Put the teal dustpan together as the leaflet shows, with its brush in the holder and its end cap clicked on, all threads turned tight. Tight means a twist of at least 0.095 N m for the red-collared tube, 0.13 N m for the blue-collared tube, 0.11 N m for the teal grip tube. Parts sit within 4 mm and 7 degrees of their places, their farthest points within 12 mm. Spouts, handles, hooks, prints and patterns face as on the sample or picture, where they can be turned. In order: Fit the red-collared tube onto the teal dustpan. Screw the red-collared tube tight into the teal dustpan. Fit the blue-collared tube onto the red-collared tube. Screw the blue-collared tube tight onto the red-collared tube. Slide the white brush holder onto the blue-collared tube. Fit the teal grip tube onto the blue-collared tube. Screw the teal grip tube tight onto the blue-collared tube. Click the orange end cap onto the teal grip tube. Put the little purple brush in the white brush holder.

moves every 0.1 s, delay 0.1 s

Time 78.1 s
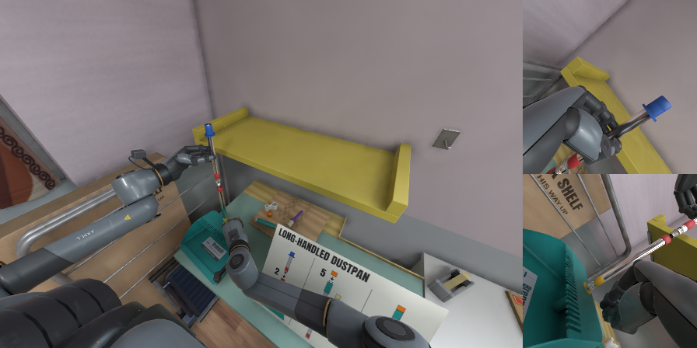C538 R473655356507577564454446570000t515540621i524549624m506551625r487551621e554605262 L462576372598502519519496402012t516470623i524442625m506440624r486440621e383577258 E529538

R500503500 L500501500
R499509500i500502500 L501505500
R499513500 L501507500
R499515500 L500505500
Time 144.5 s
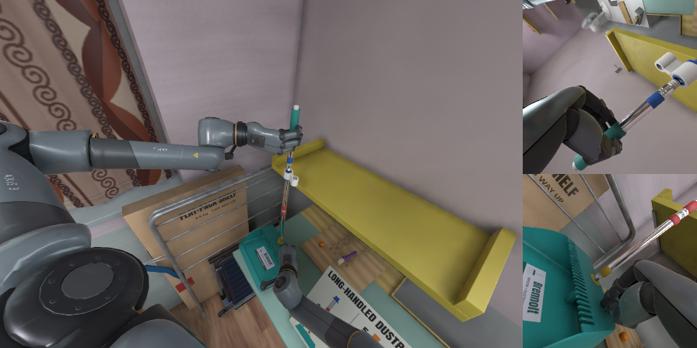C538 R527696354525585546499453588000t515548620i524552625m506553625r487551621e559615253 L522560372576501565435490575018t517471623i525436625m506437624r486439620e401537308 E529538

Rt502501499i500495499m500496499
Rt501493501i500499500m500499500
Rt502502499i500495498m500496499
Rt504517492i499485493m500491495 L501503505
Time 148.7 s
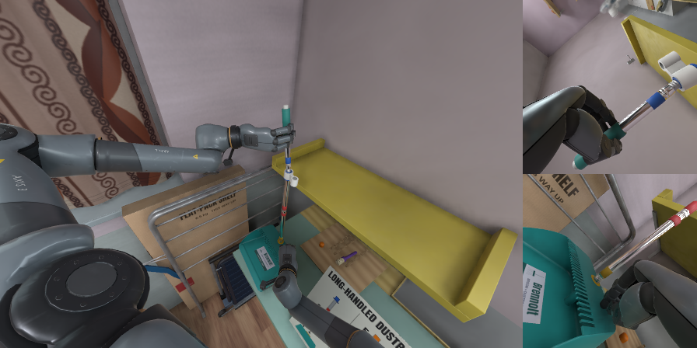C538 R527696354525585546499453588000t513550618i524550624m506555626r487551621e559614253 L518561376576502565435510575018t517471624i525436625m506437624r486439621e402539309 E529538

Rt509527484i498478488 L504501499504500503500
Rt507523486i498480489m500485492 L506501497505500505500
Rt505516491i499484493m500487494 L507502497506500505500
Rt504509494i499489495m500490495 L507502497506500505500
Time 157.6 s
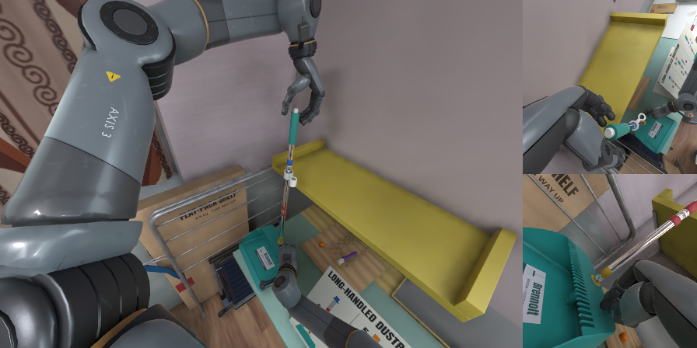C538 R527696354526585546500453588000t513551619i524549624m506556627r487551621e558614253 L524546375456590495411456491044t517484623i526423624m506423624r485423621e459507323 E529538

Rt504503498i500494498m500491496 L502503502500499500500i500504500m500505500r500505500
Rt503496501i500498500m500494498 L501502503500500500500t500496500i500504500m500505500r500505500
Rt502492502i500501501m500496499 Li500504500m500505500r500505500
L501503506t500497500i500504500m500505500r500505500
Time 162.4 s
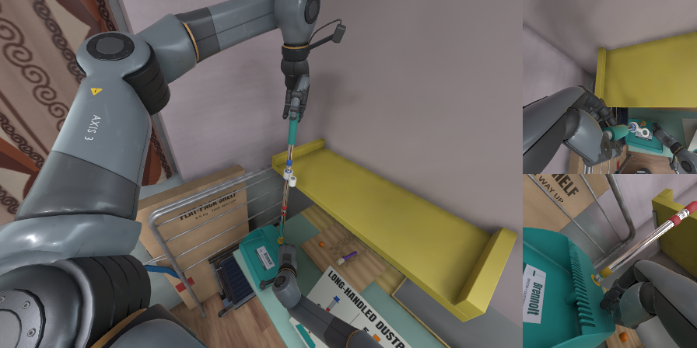C538 R527696354526585545500453588000t513550618i524549624m506555626r487551621e558614253 L524546374486590459472457414024t517474623i525435624m506432625r486439621e451514327 E529538

Rt506515492i499487494m500488494 L497502504499448500500i501489500m500494500r499487500
Rt504508496i499491497m500490496 L497502504500448500500i501494500r499489500e501491495
Rt503501499i500496499m500493497 L498502504500448500500t500502500e504491495
Rt502494501i500500501m500496498 L499502503499448500500e506494497
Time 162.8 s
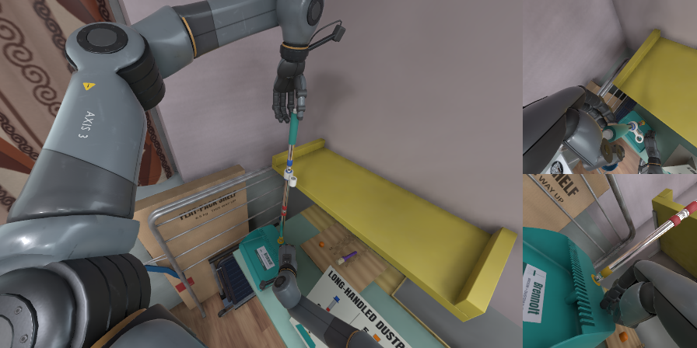C538 R527696354526585545500453588000t513549619i524550625m506555627r487551621e559615253 L523546374522590462545456422040t517482623i526425624m506425625r485426621e452511325 E529538

Rt502493501i500501500m500497499 L500503503499448500500
Rt501494501 L500503503499448501500
Rt502500500i500497499m500496498 L500503503499448501500
Rt504515494i499489495m500492495 L501502502500448500500
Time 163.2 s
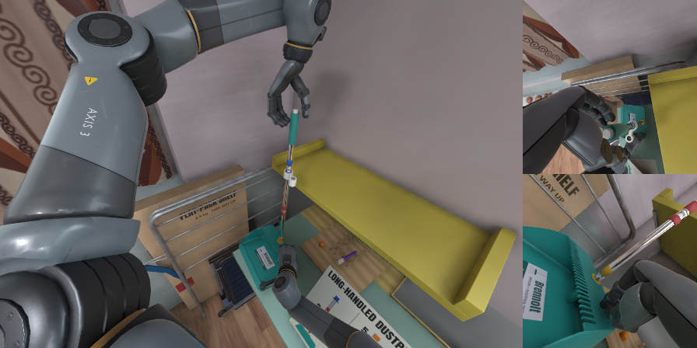C538 R527696354526585545499453588000t513545619i524550625m506553626r487551621e558615253 L523547374543590489587456477040t517482623i526425624m506425625r485425621e455510325 E529538

Rt507528485i499481489m500488492 L502502502500448500500e510499500
Rt508531483i498479488m500487492 L502503502499448500500
L502503502499448500500
Rm500484492 L503503503499448500500
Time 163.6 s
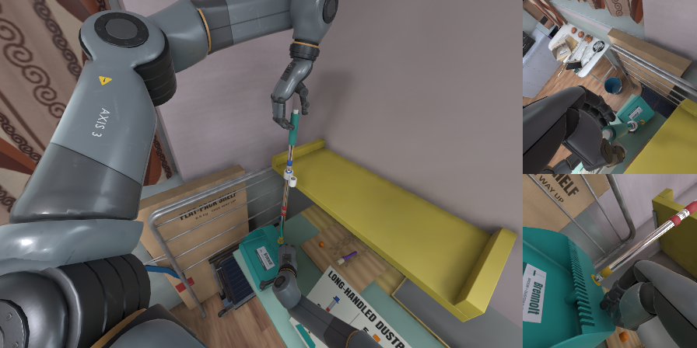C538 R527696354526585545500453588000t513550618i524549624m506556626r487551621e558614253 L523547374538590523577456546040t517482623i526425624m506425625r485425621e459510325 E529538

L504502502499448500500e509501501
Rt509526484m500483491 L504502502499448500500e506499499
L505501503500448500500
Rt508524486i499481490m500484492 L504502504500448501500
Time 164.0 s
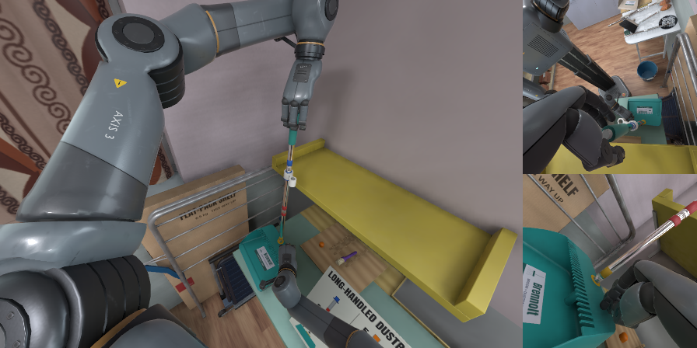C538 R527696354526585545500453588000t513551618i524548624m506556627r487551621e558614253 L524547374511590543521456587040t517482623i526425624m506425625r485425621e462510325 E529538

Rt506518490i499485492m500486493 L504502505499448500500
Rt505511494i499489495m500489495 L504502506499448500500
Rt504504497i499494497m500491496 L504502507499448500500
Rt503497501i500498500m500494498 L504502507500448500500
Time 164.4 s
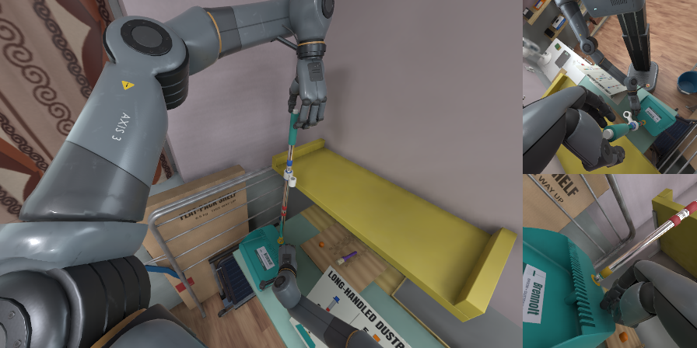C538 R527696354526585545500453588000t513550619i524549624m506556627r487551621e558615253 L524547374477590537453456577040t517482623i526425624m506425625r485425621e462511326 E529538

Rt502492502i500501501m500496499 L503502507500449500500e493493496
L502502508500449500500e492492494
Ri500501500 L501503509500448500500e492492494
Rt502501500i500497499m500496498 L501503509499458499500
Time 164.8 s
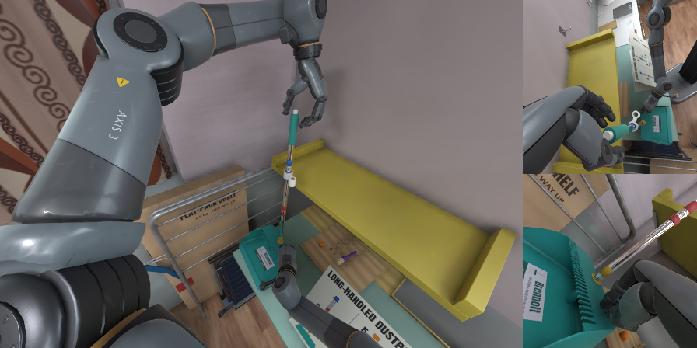C538 R527696354526585545500453588000t513546619i524551625m506554626r487551621e558615253 L524547374457590511413456521040t517482623i526425624m506425625r485425621e460508324 E529538

Rt504515494i499488495m500492496 L501502507499479499500
Rt507528485i498480489m500487492 L501503506500494500500
Rt508530483i498479488m500486492
Rm500485491
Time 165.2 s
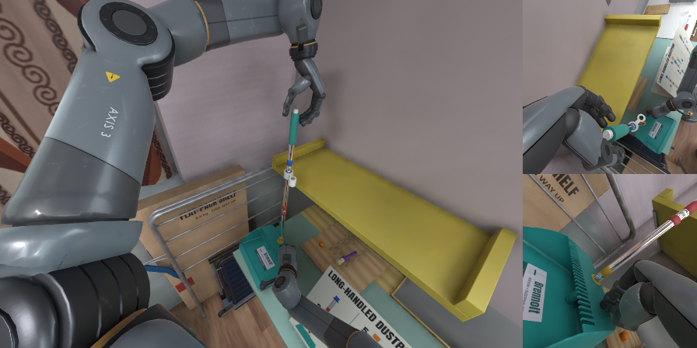C538 R527696354526585545500453588000t513550619i524549624m506555627r487551621e558615253 L524547374456590498410456495040t517482623i526425624m506425625r485425621e459507323 E529538

hold
hold
Rt509526484i498480488m500482490 L502501502
hold
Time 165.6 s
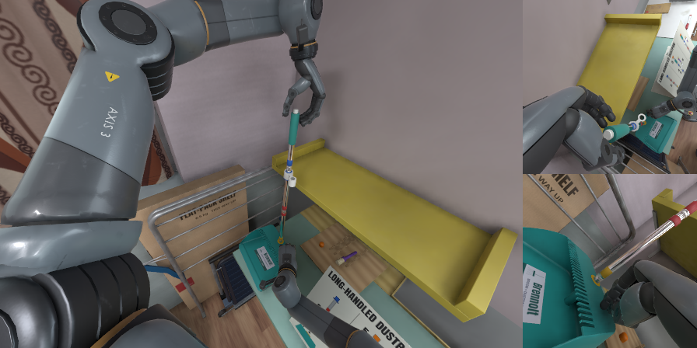C538 R527696354526585545500453588000t513551618i524549624m506556627r487551621e558614253 L524547374456590498410456495040t517482623i526425624m506425625r485425621e459507323 E529538

Rt508521487i499483491m500484492 L502502503
Rt506515492i499487494m500487494
Rt505508495i499491496m500489495
Rt503501499i500495499m500492497 Lt500498501m500502500r500502500
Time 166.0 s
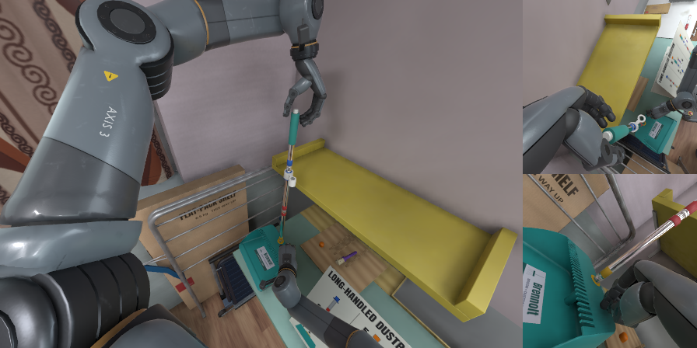C538 R527696354526585545500453588000t513551619i524549624m506556627r487551621e558615253 L524547374456590498410456495040t517482623i526425624m506425625r485425621e458507323 E529538

Rt502494502i500499501m500495498 L500502505499499500500t500494501i500504501m500505500r500505500
Rt502492502i500501500 L500502506t500495500i500504500m500505500
L500503507t500494500i500505500m500505500r500505500
Rt502498500i500498499m500496498 L500503506500501500500t500494500i499506500m500505500r500505500
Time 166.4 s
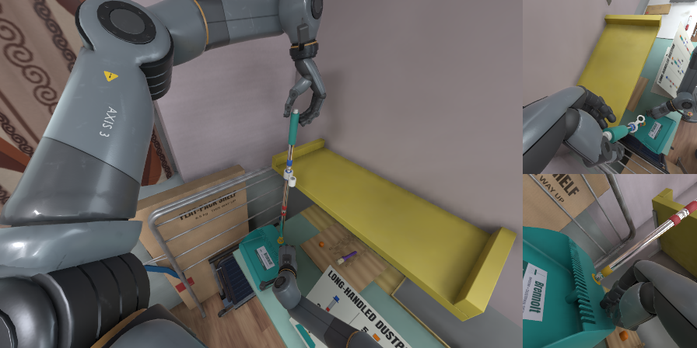C538 R527696354526585545500453588000t513546619i524550625m506554626r487551621e558615253 L524546374456590497410456494031t517477624i526428625m506430625r485429621e458507323 E529538

Rt504514495i499490496m500492496 Lt500495500m500505500r500505500
Rt507527486i499482490m500488493 Lt500495500i500505500m500505500r500505500
R503512500t508530483i498480488m500486492 Lt500499500i499506500m500501500r500505500
Lt500495499i500503499m500502499r501506500
